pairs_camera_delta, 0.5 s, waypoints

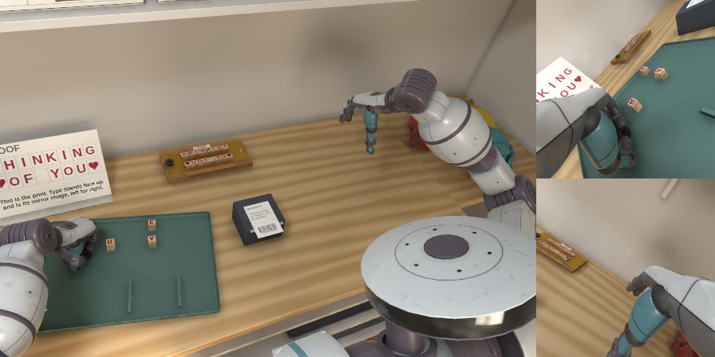R 260 -134 1241, -12 68 72, -39 -70 60, 119, tips 21 -14 152, 30 130 154, 6 130 155. L -483 205 1132, -12 68 72, -21 69 -69, 11, tips 24 -35 133, 26 -78 135, 9 -55 91. Base. Camera 1018, 12 -68 -72

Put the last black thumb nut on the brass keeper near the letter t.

R: position x=+0 y=+0 z=+0 index index_x=+0 index_y=+0 index_z=+0 middle middle_x=+0 middle_y=+0 middle_z=+0 | L: position x=+0 y=+1 z=+0 rotation rx=-0.1 ry=+0.0 rz=+0.0 grip=-11 thumb thumb_x=+0 thumb_y=-5 thumb_z=-1 index index_x=+0 index_y=+5 index_z=-1 middle middle_x=+0 middle_y=+1 middle_z=-8 | base forward=+0 left=+0 turn_left=+0.0
